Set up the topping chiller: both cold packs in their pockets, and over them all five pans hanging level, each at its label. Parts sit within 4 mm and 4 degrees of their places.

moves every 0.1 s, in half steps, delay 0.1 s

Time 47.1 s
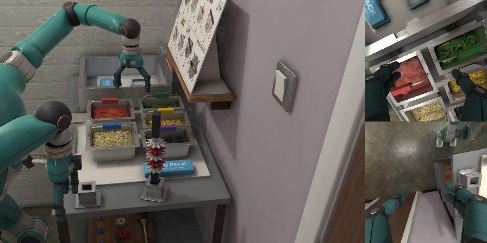C531 R440664417500600500495500600077t500453646i512546647m488546647e391618363 L466664574502600506595500468104t500561646i512440646m488440647e406606614

L527500392501534497500e562480436
L524500389503534497500e557478431
L522500390504534498500e556484428
L522502390502536499500e554492424
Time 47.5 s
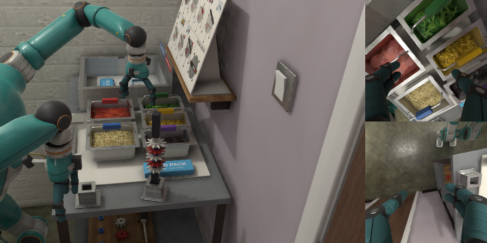C531 R440664417500600500495500600077t500453646i512546647m488546647e390618363 L472664550504600506584500446104t500561646i512440646m488440647e420602599

L523502392501536497500e549496422
L522502390501536497500e545496417
L525502391503534497500
L529504391501536497500
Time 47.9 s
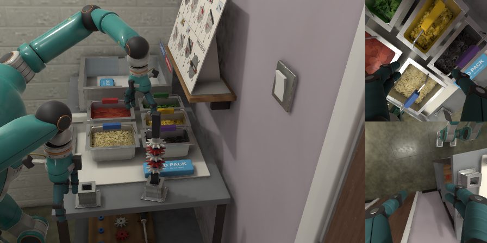C531 R440664417500600500495500600077t500453646i512546647m488546647e391618363 L477664526507600507567500425104t500561646i512440646m488440647e430601581

L535508395501536497500
L545512398498538496500
L554520404499538498500
L568526416499538498500
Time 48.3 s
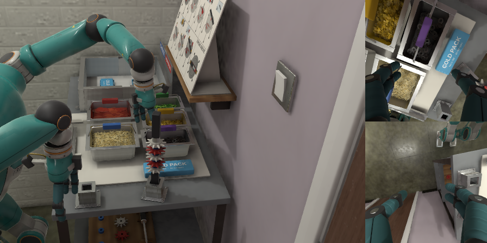C531 R440664417500600500495500600077t500453646i512546647m488546647e391618363 L484666506510599506547500412104t500561646i512440646m488440647e437605566

L570528430500534500500
L564526452498526501500
L552522473497518499500
L534514487499510498500
